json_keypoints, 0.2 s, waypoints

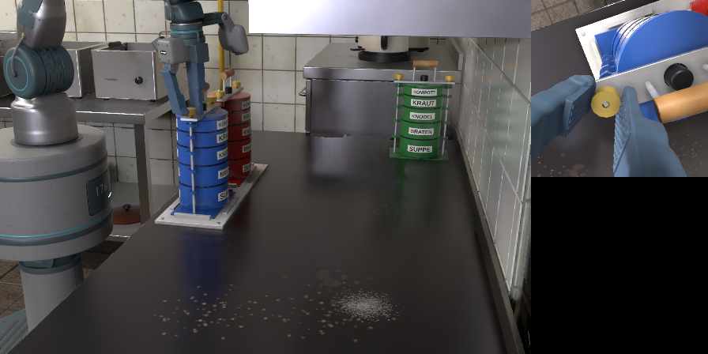R 466 -208 238, 5 5 -100, 63 77 7, 24. Base. Camera 770 -1426 505, -12 94 -32, 99 13 0
{"arm": {"points": [461.0, -214.5, 358.1, 452.6, -225.0, 236.9, 480.2, -191.3, 239.9]}, "base": [0.0, 0.0, 0.000]}

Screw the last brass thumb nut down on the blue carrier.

{"arm": {"points": [461.0, -214.2, 358.4, 454.5, -222.5, 237.4, 478.6, -193.2, 240.0]}, "base": [0.0, 0.2, 0.000]}
